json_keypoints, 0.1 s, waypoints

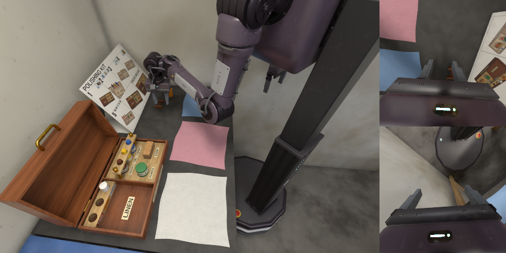R 153 -189 933, 0 0 -100, 0 100 0, 110. L 429 313 924, 0 0 -100, 69 72 0, 46. Base. Camera -237 602 1508, 56 -37 -74, -60 -80 -5
{"right": {"points": [153.3, -189.1, 1052.9, 153.0, -254.0, 932.9, 153.1, -124.0, 933.0]}, "left": {"points": [429.4, 313.2, 1043.8, 451.9, 337.2, 923.7, 406.1, 289.2, 923.9]}, "base": [0.0, 0.0, 0.000]}

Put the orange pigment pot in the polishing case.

{"right": {"points": [152.3, -188.6, 1053.2, 152.2, -253.5, 933.1, 152.2, -123.5, 933.2]}, "left": {"points": [463.5, 278.5, 1036.8, 485.7, 303.6, 916.9, 441.2, 254.4, 916.7]}}
